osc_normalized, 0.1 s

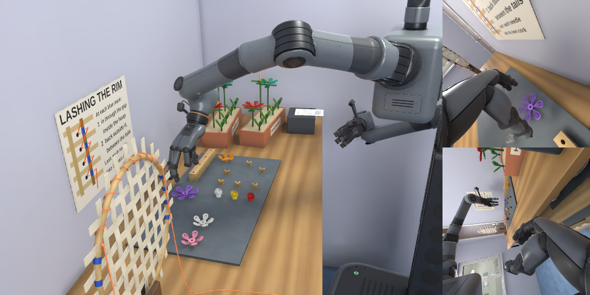R 217 -56 941, -34 83 44, 64 55 -53, 50, tips 17 13 124, 27 79 125, 6 80 125, -16 80 121. L 588 467 957, -2 0 -100, -5 -100 0, 95, tips 17 9 123, 29 -103 125, 6 -103 125, -13 -40 66. Base. Camera -25 1328 1491, 45 -79 -41, -88 -47 -5

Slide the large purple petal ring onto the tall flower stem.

[0.000, 0.000, 0.000, 0.000, 0.000, 0.000, -0.05, 0.000, 0.000, 0.000, 0.000, 0.000, 0.000, 0.000, 0.000, 0.000, 0.000, 0.000, 0.000, 0.002, 0.019, -0.076, -0.004, 0.001, 0.107, -0.98, 0.000, 0.000, 0.000, 0.000, 0.000, 0.000, 0.000, 0.000, 0.000, 0.000, 0.000, 0.000, 0.000, 0.000, 0.000]
